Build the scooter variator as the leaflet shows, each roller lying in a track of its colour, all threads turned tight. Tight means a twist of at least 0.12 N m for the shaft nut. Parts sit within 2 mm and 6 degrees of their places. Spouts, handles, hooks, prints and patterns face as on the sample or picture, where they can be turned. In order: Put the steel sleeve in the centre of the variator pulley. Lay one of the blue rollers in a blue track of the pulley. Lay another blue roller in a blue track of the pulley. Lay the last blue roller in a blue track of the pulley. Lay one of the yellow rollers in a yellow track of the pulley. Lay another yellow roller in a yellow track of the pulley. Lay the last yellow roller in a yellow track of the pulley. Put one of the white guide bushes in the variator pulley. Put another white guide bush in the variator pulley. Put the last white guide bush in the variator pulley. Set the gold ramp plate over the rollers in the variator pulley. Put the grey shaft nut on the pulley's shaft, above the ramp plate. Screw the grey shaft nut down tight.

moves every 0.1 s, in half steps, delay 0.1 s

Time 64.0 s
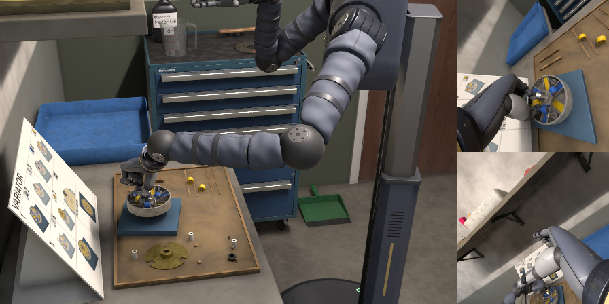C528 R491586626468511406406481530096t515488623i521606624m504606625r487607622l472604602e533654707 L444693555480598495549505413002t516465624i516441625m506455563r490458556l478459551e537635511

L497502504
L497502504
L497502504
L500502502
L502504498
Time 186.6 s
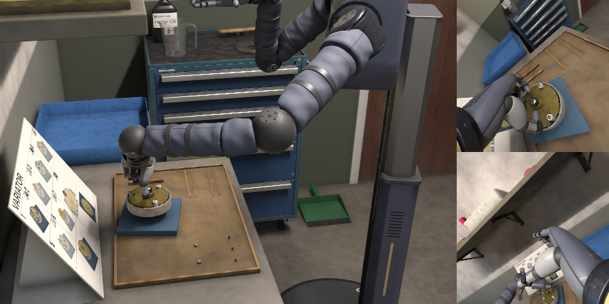C528 R491586626468511406406481530096t515488623i521606624m504606625r487607622l472604602e533654707 L448692558500600500514500401029t516483607i516422608m506457574r490460566l479461559e523629517

L504460499498498502500
L512450500498488508500
L524446503497478514500
L540450504494470517500
L550456506494464519500
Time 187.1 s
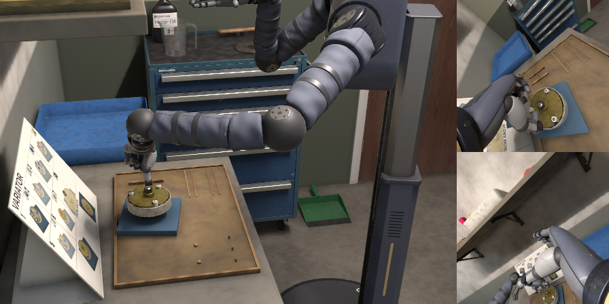C528 R491586626468511406406481530096t515488623i521606624m504606625r487607622l472604602e533654707 L450681558494600497523499403028t516483607i516422608m506457574r490460566l479461559e529624510

L553464509494464519500
L551470512494468517500
L543476511495476513500
L533482509496484507500
L519490506499492504500
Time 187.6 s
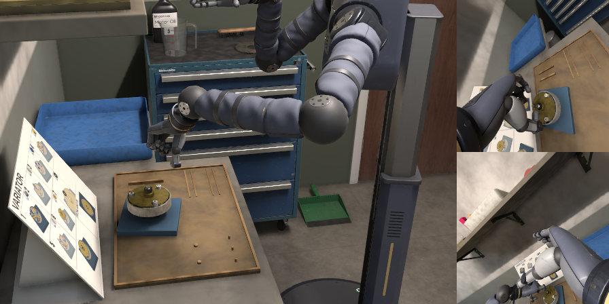C528 R491586626468511406406481530096t515488623i521606624m504606625r487607622l472604602e534654707 L463671560479597487551499414028t516483607i516422608m506457574r490460566l479461559e546613497

L510494502500496502500
hold
hold
hold
hold
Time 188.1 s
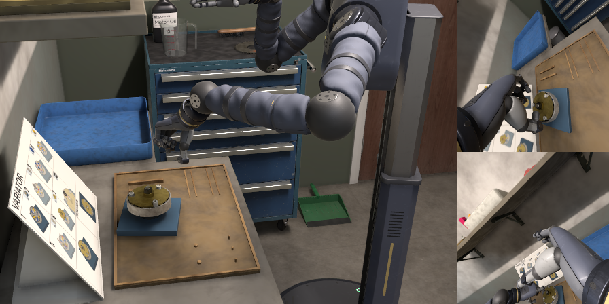C528 R491586626468511406406481530096t515488623i521606624m504606625r487607622l472604602e533654707 L465669560478596486555500416028t516483607i516422608m506457574r490460566l479461559e548611496

hold
hold
hold
hold
hold
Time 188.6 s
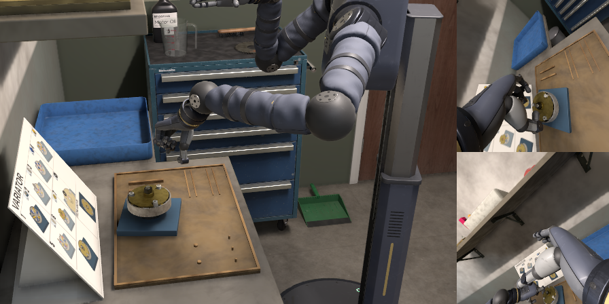C528 R491586626468511406406481530096t515488623i521606624m504606625r487607622l472604602e533654707 L465669560478597486554500416028t516483607i516422608m506457574r490460566l479461559e548611496

done
